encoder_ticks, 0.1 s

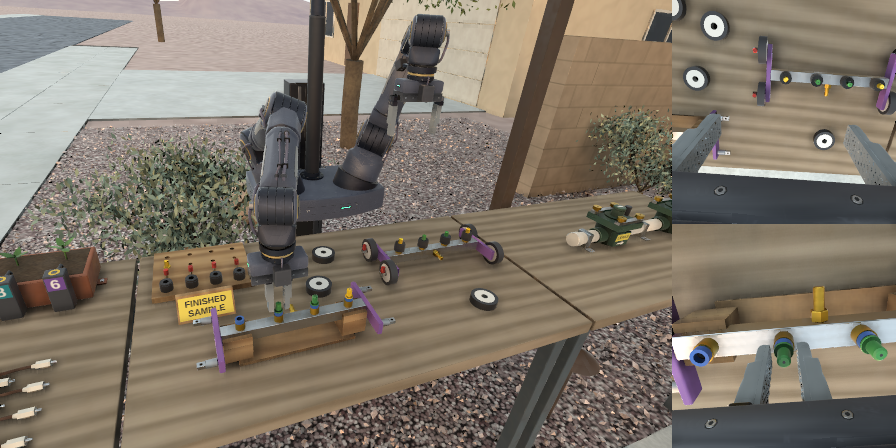R joints -10 65 -44 47 21 73 -17, 651 -284 117, 0 0 -100, -1 100 0, 22. L joints -28 19 1 76 -18 96 29, 430 113 408, 0 0 -100, 0 100 0, 110. Torso joints 592. Base. Camera 1260 -419 641, -82 34 -47, 35 93 6
1936,2789,1548,2580,2281,2876,1855,22,1728,2259,2059,2908,1845,3136,2377,110,592,0,0,2048

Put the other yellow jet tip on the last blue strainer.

1931,2772,1546,2591,2276,2881,1851,26,1727,2259,2059,2908,1845,3136,2377,110,592,0,0,2048
